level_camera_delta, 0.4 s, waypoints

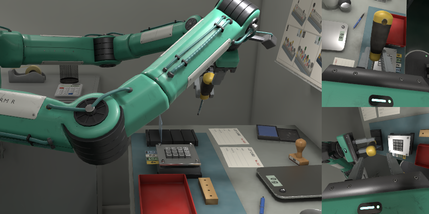R 140 242 1051, -7 71 70, 6 70 -71, 55. L 129 332 1156, 6 72 -69, -100 0 -8, 26. Base. Camera 559, 1 31 95, 100 -3 0

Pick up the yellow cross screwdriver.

R499506512500500500500 L500500500501500500474 B500500500
